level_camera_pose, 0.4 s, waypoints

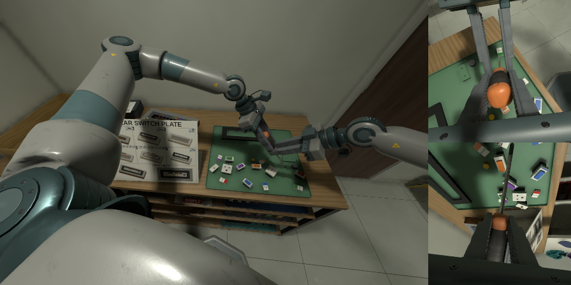R 235 465 354, -63 71 32, -45 0 -89, 26. L 218 444 363, 60 74 -30, -45 0 -89, 33. Base. Head 27 50. Camera 667, 0 77 64, 100 0 0
R559616338437571532455500411026 L554611341560574470455500411033 B500500500 E500500

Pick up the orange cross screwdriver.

R559616338437571532455500411000 L554611341559575470454500411023
